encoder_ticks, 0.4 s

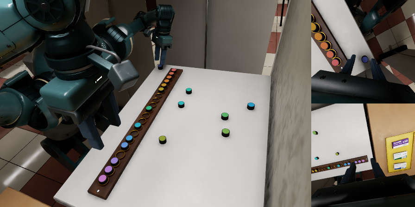R joints 154 48 -125 87 -51 109 -148, 399 -311 280, 0 0 -100, 0 -100 0, 44. L joints 138 102 -115 142 117 -109 -81, 207 316 53, -15 -18 -97, -76 65 -1, 44. Torso joints 249. Base. Camera 607 -492 532, -38 67 -63, 91 40 -12
3803,2592,624,3036,1463,3291,369,44,3617,3206,743,3663,3382,809,1123,44,249,0,0,2048

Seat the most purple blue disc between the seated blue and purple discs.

3804,2591,624,3035,1463,3292,369,44,3555,3234,768,3667,3356,804,1049,44,248,0,0,2048
